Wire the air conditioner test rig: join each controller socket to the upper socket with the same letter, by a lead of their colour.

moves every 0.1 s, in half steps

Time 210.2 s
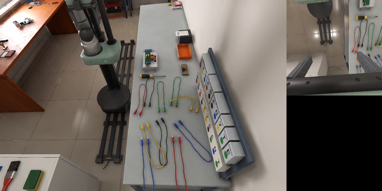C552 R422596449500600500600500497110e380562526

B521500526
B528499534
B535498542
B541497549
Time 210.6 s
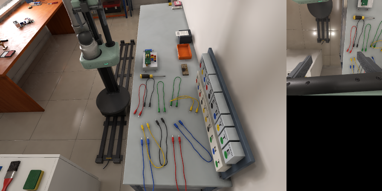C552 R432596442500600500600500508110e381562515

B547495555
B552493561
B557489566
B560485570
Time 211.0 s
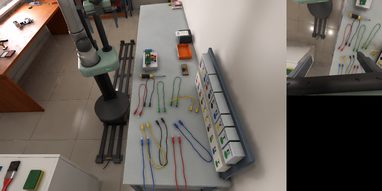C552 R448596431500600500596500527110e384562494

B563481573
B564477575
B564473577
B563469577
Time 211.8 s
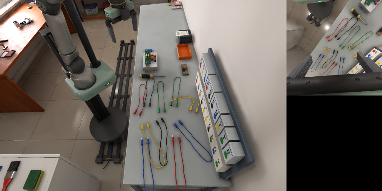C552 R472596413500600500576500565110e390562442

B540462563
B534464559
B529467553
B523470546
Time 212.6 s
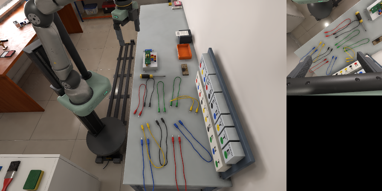C552 R478596409500600500554500584110e391562414

hold
hold
hold
hold
hold
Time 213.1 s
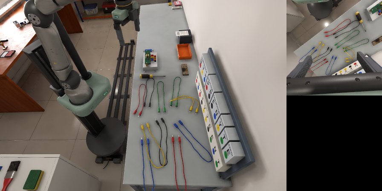C552 R478596409500600500554500584110e391562413

hold
R508506502498488506460
R516514505495474514460
R526522505493464520460
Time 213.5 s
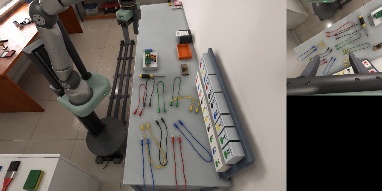C552 R480598410493600497542505590059e395563413

R526526505491458522460
R528530506487454521466
R526532503485454521500
R526532503485454519500
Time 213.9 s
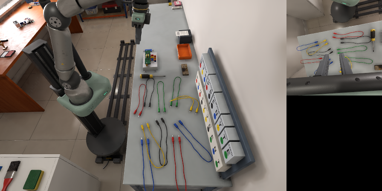C552 R486604411480597482507519598025e408566413

R526532503485456517500
R528534504483456515500
R528536504483456515500
R528536504483456513500
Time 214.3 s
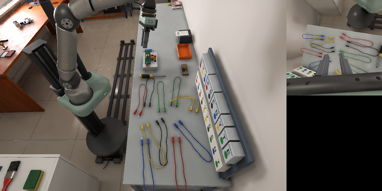C552 R492612412478591464471530591025e416569415

R528536504483456511500
R528538504483456511500
R530538504483456511500
R530540504485456511500
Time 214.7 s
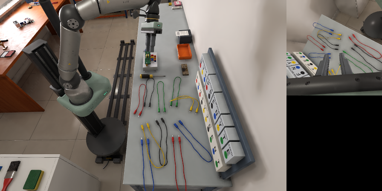C552 R499620413486583446440536572025e420571417

R530542504485456509500
R532542504485456509500
R532542506487456509500
R532542506487456511500
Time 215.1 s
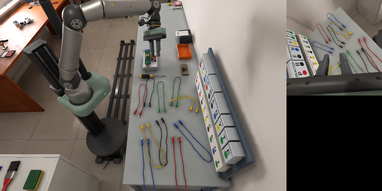C552 R505629414498577437420537547025e422572419

R530542506485456511500
R532544506485456511500
R532544506485456511500
R532546506485456511500
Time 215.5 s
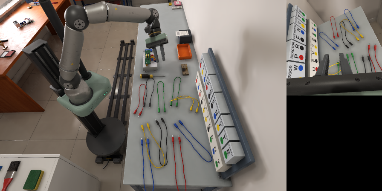C552 R513640415516569430406532509025e424573420

R532546506485456511500
R532546506483456511500
R532546506481456511500
R532548506479456511500
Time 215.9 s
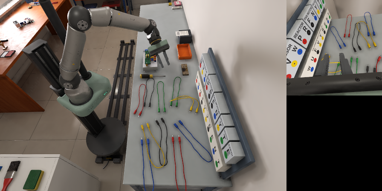C552 R520650416535562429406522473025e426575420

R532550506479456509500
R534550506478456507500
R534550504476454507500
R536554504476454505500
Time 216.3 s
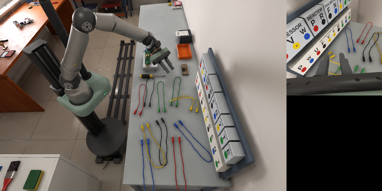C552 R526660417552553433418510444025e430577421

R536554504478456503500
R532552502484468501500
R524542501490480501500
R512524501494490500500
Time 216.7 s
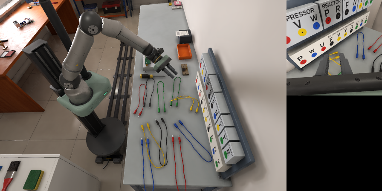C552 R533671418567546442435500424025e436581422

hold
R500500500
hold
R502502498502502500517
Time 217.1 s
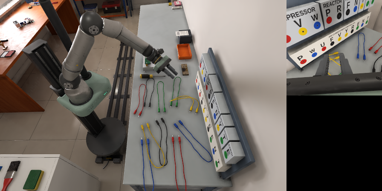C552 R534672418568545442435500424025e436582422

R517514491502508502500
R531528486504516504500
R543548482506526506500
R547562481508532506500
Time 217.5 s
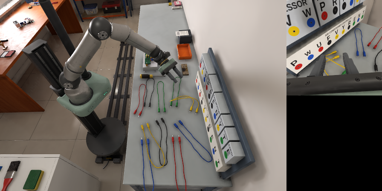C552 R541680415557550434424500435042e444589423

R547572479510532507500
R541576478508528506500
R537582480508526504500e560590497
R533584482508522502500e552588495
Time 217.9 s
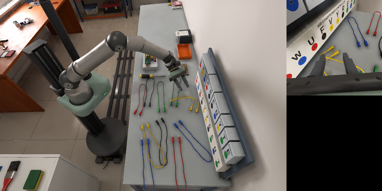C552 R549695411541556428413500451042e459608423

R523570483504514502500
R515550487502508500500
R508526494
hold
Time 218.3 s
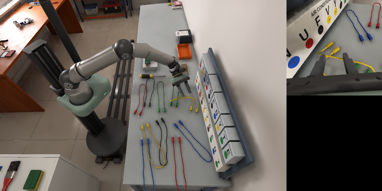C552 R553706408535558426409500458042e465620423

hold
R500500500
hold
R505504488500502500500
R514512467500506502500
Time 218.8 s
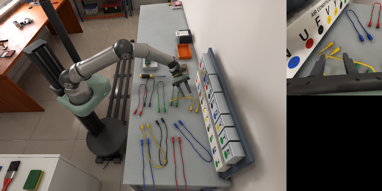C552 R553707407535558426409500458042e465620423

R521524449500508502500
R523534445500508500500
R521546449
R521558453500502500500
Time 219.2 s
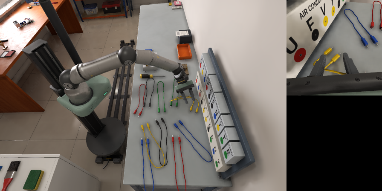C552 R558714396530558424407500463042e468629419

R514550465
R507526486
hold
hold
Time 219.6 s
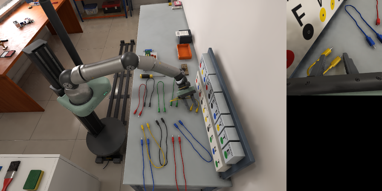C552 R560721391530558424407500463042e470636418

hold
R500510500
R500520500
R500520500
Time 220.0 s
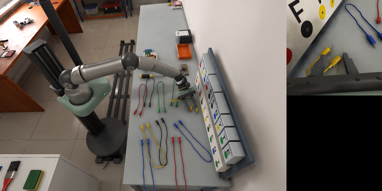C552 R560723391530558424407500463042e470637418

R500512502
hold
hold
R500500500500500500490
